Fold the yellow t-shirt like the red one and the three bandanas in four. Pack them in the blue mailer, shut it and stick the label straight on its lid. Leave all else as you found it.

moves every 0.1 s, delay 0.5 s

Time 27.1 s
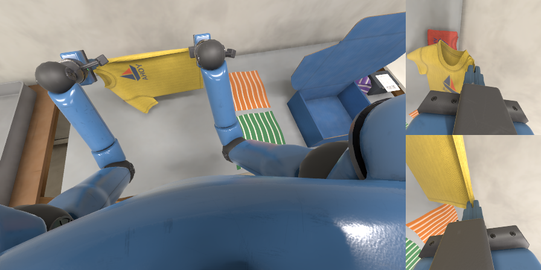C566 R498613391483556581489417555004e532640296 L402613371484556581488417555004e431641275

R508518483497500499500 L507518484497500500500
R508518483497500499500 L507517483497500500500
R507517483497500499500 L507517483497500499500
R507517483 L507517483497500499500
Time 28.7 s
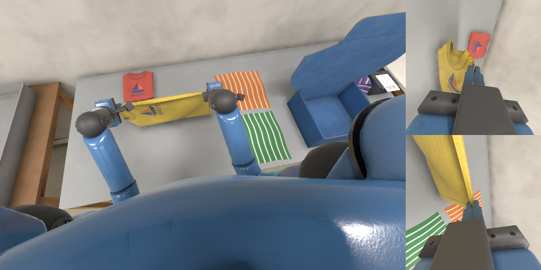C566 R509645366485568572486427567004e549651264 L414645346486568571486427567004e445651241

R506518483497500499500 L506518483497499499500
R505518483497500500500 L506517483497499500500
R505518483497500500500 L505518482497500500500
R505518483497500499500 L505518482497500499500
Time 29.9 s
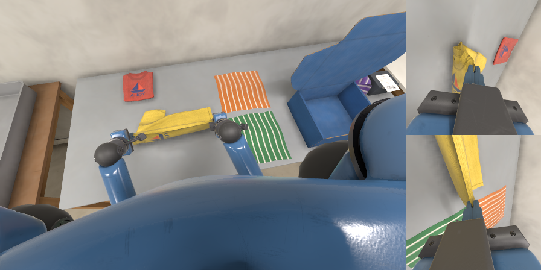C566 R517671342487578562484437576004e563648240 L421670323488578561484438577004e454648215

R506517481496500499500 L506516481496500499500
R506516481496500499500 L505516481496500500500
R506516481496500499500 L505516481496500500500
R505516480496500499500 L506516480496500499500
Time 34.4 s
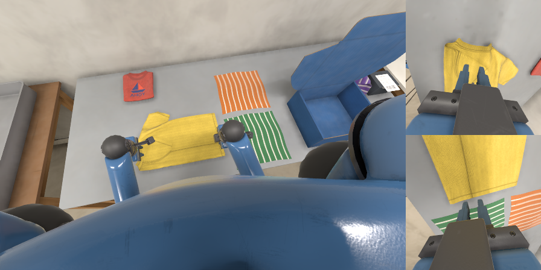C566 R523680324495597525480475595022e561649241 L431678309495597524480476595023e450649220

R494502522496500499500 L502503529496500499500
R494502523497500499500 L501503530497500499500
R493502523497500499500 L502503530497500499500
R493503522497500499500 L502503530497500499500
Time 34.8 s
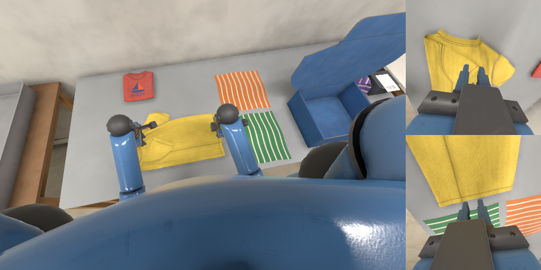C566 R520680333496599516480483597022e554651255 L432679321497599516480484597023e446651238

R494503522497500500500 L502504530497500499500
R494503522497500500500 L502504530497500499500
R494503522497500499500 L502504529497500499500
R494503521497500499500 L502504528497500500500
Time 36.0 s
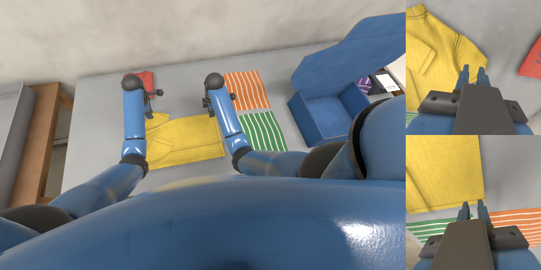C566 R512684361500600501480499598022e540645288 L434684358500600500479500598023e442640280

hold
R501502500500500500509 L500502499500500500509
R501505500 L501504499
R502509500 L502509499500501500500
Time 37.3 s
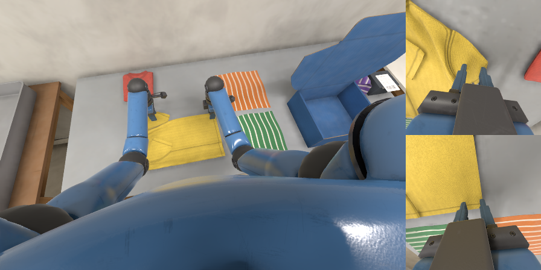C566 R513694364500600499481501598031e540645290 L436694361501600499480501598032e442639282

hold
L500500500
hold
R500500500 L500501500
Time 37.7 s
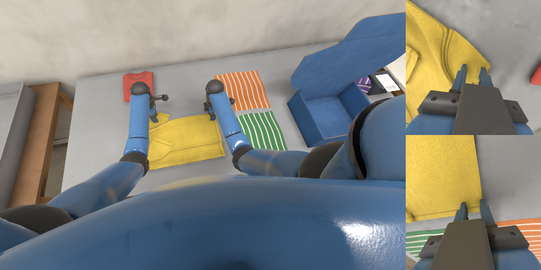C566 R514698364500600500481500598031e541645289 L437697361501600499480501598032e443639282

R500501500
R500502500 L500502500
hold
R500502500 L500502500
L500503500
R500502500
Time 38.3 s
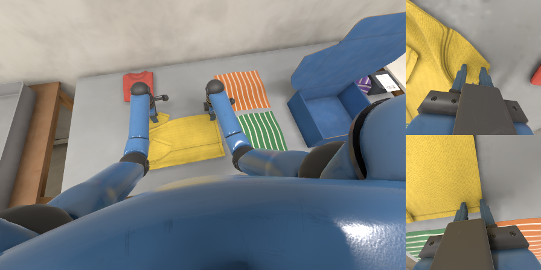C566 R514698364500600500481500598031e541645289 L437698361501600500480501598032e443639282

hold
R500503500
hold
hold
R500503500500500500497 L500503500499500500497
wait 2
R500503500500500500508 L500504499499500500497
R500502500500500500497
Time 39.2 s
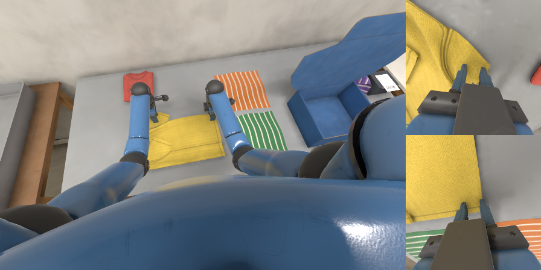C566 R514698365500600500481500598031e541645290 L437698362500600500480500598032e443639282

L500503499499501500497
R500503500
R500503500500500500497 L500504499499500499497
hold
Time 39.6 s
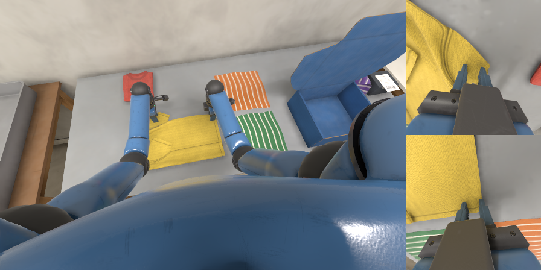C566 R514698365500600500481500598028e541645290 L437698362500600500480500598026e443639282

R500503500500500500497 L500503498499500500497
hold
R500502500499500500497 L501504499499500500497
hold
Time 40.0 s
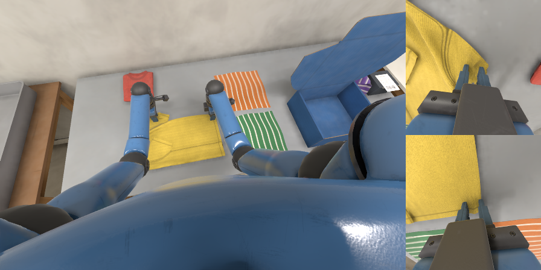C566 R514698365500600500481500598022e541645290 L437698362500600500481500598020e443639282

R500503501500500500497 L500503499499500500497
hold
R500503500500500500497 L500504499499500499497
hold
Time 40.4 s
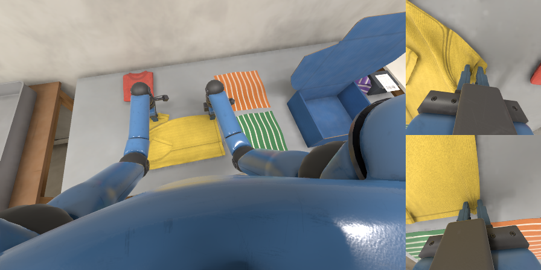C566 R514698365500600500481500598017e541645290 L437698362500600500481500598015e443639282

R500503500500500500497 L500503498499500500497
hold
R500503500500500500497 L500503499
hold
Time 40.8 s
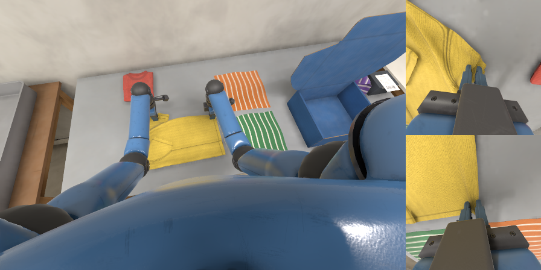C566 R514698365500600500481500598011e541645290 L437698362500600500481500598008e443639282

hold
hold
hold
R500503500500500500508 L500504499
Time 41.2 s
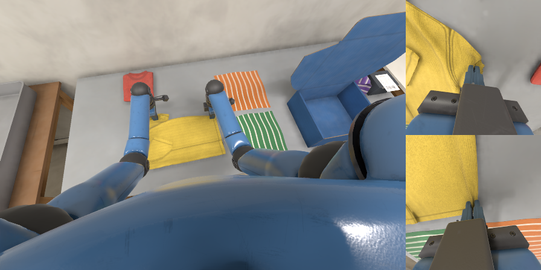C566 R514698365500600500481500598005e541645290 L437698362500600500481500598003e443639282

hold
L500503499
hold
hold
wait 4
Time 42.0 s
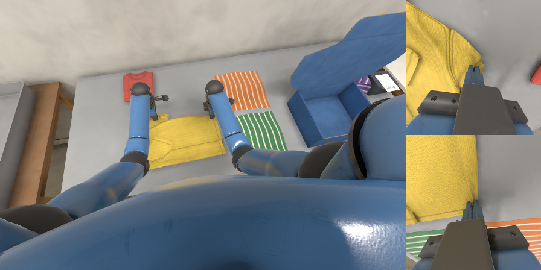C566 R514698365500600500481500598005e541645290 L437698362500600500481500598003e443639282

hold
R500503500500500500504 L500502499499500500497
R500502500 L500500499
R500500500 L500496499
R500498499 L500492498500500500504
R500496499 L501487498501500500500
R500493498501500501500 L501484496
R501492497502500501500 L502482493502500500500
R502492495503500500500 L502482491503499500500
R501492494503500500500 L502483489503499501500
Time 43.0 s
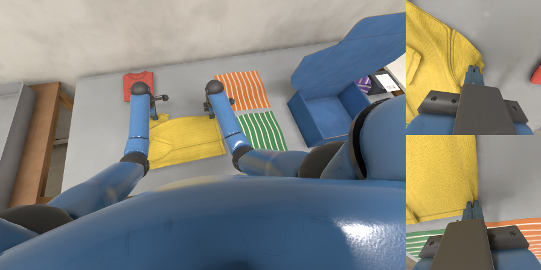C566 R514698364500600500481500598005e541645289 L437697361500600499481501598002e443639282

R501492494503499501500 L502483489503500501500
R501493494504499501500 L503485487503500501500
R501494494504500501500 L503487486504500501500
R502494493504500501500 L503488485504500501500
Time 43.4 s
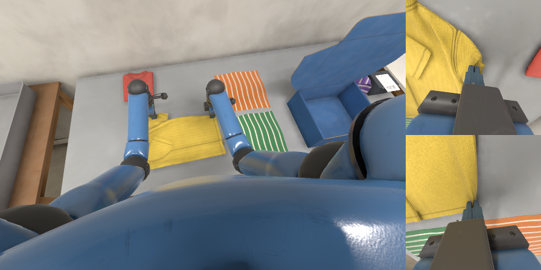C566 R514695363499600502481498598004e541645288 L437690358500600502481498598002e443641279

R502495493504500501500 L504489484504500501500
R502496492505500501500 L504490483504500501500
R502496492505500501500 L504491483505500501500
R502497492505500501500 L504493482505500501500
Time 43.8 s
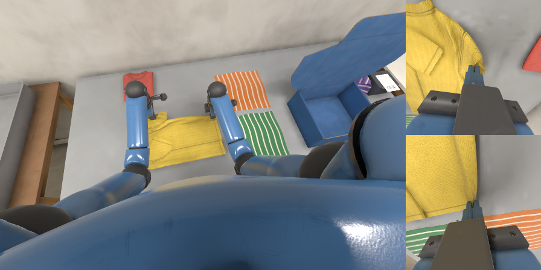C566 R515692361498600507480493598004e543647283 L438683354499600507480493598002e444644273

R502497492505500501500 L504494481505500501500
R501497492506500501500 L504495481505499501500
R501498492506499501500 L504496482505499501500
R502499491505499501500 L504498482505500501500
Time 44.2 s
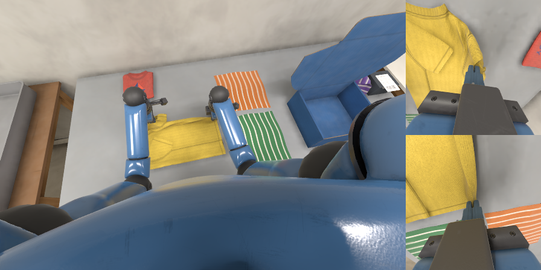C566 R515690358497599514481486597004e545649277 L440678347497599513480486597002e445647264

R502499491505500501500 L504500481506500501500
R502499491506500501500 L504500481506500501500
R502500491506500501500 L504501481505500501500
R502501492506500501500 L504503481505500501500
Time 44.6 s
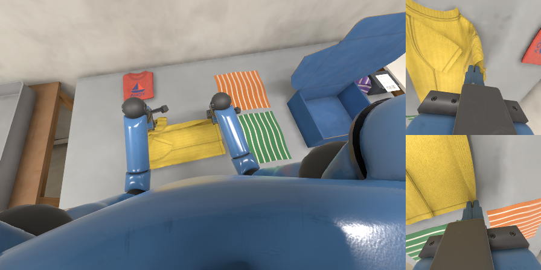C566 R516688354495597523481477595004e547650270 L442675338496597522480477595002e446650253

R502501492505500501500 L504505481505500501500
R502502492505500501500 L504506482505500501500
R502503492505500501500 L504507483505500501500
R502503493505500501500 L504509483505500501500
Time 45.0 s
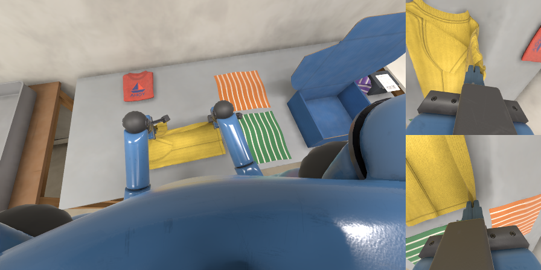C566 R517688351494595530481470593004e551651261 L443675331494595530480470593002e446651240

R501504493505499501500 L504510484505499501500
R501505493505499501500 L503512485505500501500
R502505494504500501500 L503514486504500501500
R501506495503500501500 L503516488503500501500
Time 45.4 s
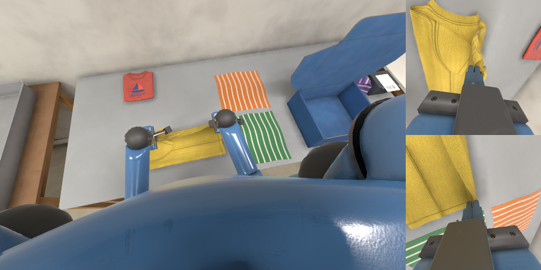C566 R518689347492592538481461590004e554651254 L446677321493592537481462590002e446650226

R501507495503500501500 L502517490503500501500
R501507496 L502517492
R501507498502500500500 L501516494502500500500
R500506499 L501513497
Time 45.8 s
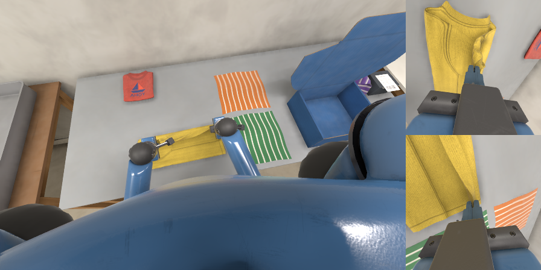C566 R519691344490589545481454587004e557650247 L447682315491589544481455587002e444648213

R500504499 L501510499
R500503499 L500507499
R500502500 L500504500
R500501500 L500502500
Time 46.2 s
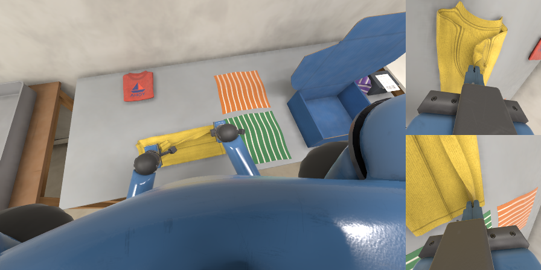C566 R519693342489587547482452586004e560649242 L448689311490588547482452586002e441645205

hold
hold
hold
hold
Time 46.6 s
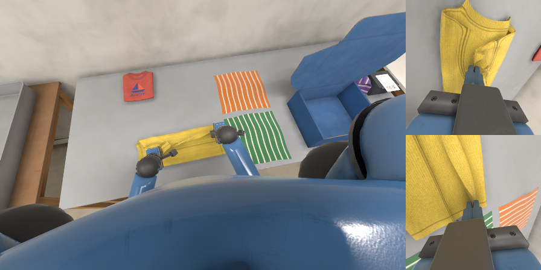C566 R519695341490587548482450585004e560649241 L448694310490587548482451585002e440644203

R500499500500500500516 L500499500500500500518
L500498500
R500498500 L500497500
R500497500
L500498500
R500499500 L500498500
R501498498 L501497498
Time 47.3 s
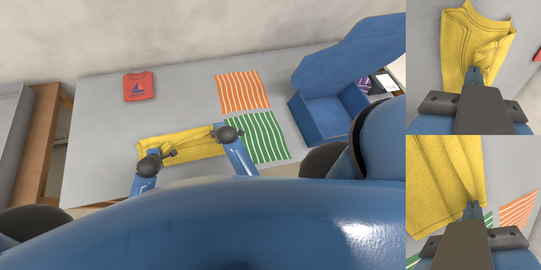C566 R519696341490587548482450585004e560649241 L448694310490587548482451585002e440644203

R501496496 L501496496
R502492493 L502493492
R503488490 L502489489
R502484489 L502484490
